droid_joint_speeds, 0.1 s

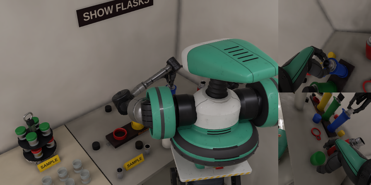R joints 65 60 -87 91 109 -45 -58, 458 -215 73, 0 0 -100, 30 95 0, 74, tips 15 2 124, 24 90 125, 6 92 125, -10 40 66, -21 39 60. L joints 61 26 -63 98 29 -86 61, 546 41 215, 5 -1 -100, -100 -4 -5, 30, tips 15 -23 124, 24 -69 125, 6 -66 125, -10 -43 56, -22 -42 51. Torso joints 386. Base. Camera -726 345 1116, 80 -7 -60, -12 -99 -3

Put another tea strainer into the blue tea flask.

[-0.17, -0.12, 0.02, -0.20, 0.03, 0.10, -0.17, 0.26, 0.001, -0.027, -0.004, 0.000, 0.000, 0.000, 0.000, 0.000, 0.000, -0.009, 0.001, 0.007, 0.009, 0.000, 0.009, 0.00, 0.00, 0.00, 0.00, 0.00, 0.00, 0.00, 0.63, -0.002, 0.030, 0.000, -0.003, -0.027, 0.000, 0.000, -0.032, -0.001, 0.000, 0.000, 0.000, 0.000, 0.000, 0.000, 0.000, 0.000, 0.000, 0.00]
